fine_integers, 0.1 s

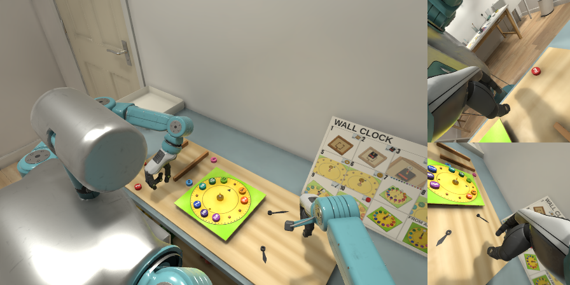R 474 -303 149, 1 0 -100, 83 56 1, 19, tips 15 23 124, 15 71 125, 6 44 74. L 365 167 100, 1 -1 -100, 98 -19 1, 18, tips 15 -24 124, 15 -71 126, 6 -43 74. Base. Camera -8 -421 801, 58 52 -62, 64 -77 -4
47372,-30308,14904,14727,27656,80,1891,1495,2320,12427,1531,7050,12529,596,4370,7399,36457,16712,9953,24134,19899,75,1805,1503,-2390,12392,1520,-7082,12558,642,-4308,7423,0,0,0

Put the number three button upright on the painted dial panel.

47380,-30307,14914,14728,27653,69,1832,1480,2332,12427,1542,6999,12524,576,4319,7362,35574,22701,9953,26910,16173,19,1854,1529,-2441,12398,1487,-7004,12482,639,-4320,7452,1,2,1
